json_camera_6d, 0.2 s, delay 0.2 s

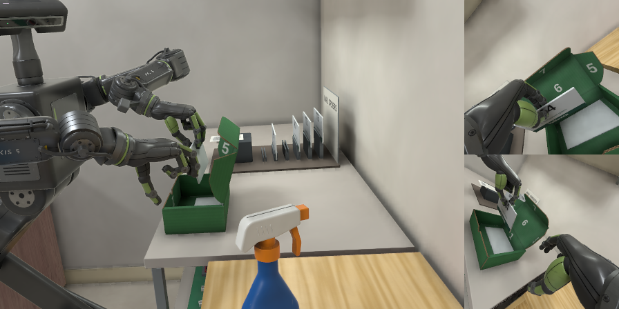R -115 59 834, 35 79 50, 70 -58 42, 76, tips 15 1 124, 24 92 125, 7 92 126, -10 40 66, -21 39 60. L -95 -26 1072, 44 87 25, -90 41 17, 0, tips 16 -39 124, 24 -53 125, 6 -53 125, -10 -43 56, -22 -42 51. Base. Camera 1272, -7 -95 -29
{"right": {"position": [-0.115, 0.059, 0.834], "rotation": [-0.623, -0.203, 0.755, 0.697, -0.582, 0.419], "gripper": 0.076, "thumb": [0.015, 0.001, 0.124], "index": [0.024, 0.092, 0.125], "middle": [0.007, 0.092, 0.126], "ring": [-0.010, 0.040, 0.066], "little": [-0.021, 0.039, 0.060]}, "left": {"position": [-0.095, -0.026, 1.072], "rotation": [-0.045, 0.294, -0.955, -0.899, 0.405, 0.167], "gripper": 0.000, "thumb": [0.016, -0.039, 0.124], "index": [0.024, -0.053, 0.125], "middle": [0.006, -0.053, 0.125], "ring": [-0.010, -0.043, 0.056], "little": [-0.022, -0.042, 0.051]}, "base": [0.000, 0.000, 0.000]}

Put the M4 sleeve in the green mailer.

{"right": {"position": [-0.115, 0.059, 0.834], "rotation": [-0.624, -0.203, 0.755, 0.697, -0.582, 0.419], "gripper": 0.076, "thumb": [0.015, 0.001, 0.124], "index": [0.024, 0.092, 0.125], "middle": [0.007, 0.092, 0.126], "ring": [-0.010, 0.040, 0.066], "little": [-0.021, 0.039, 0.059]}, "left": {"position": [-0.073, 0.029, 1.040], "rotation": [-0.043, 0.295, -0.955, -0.839, 0.509, 0.195], "gripper": 0.000, "thumb": [0.018, -0.053, 0.119], "index": [0.022, -0.046, 0.123], "middle": [0.005, -0.049, 0.122], "ring": [-0.010, -0.043, 0.056], "little": [-0.021, -0.042, 0.051]}, "base": [0.000, 0.000, 0.000]}
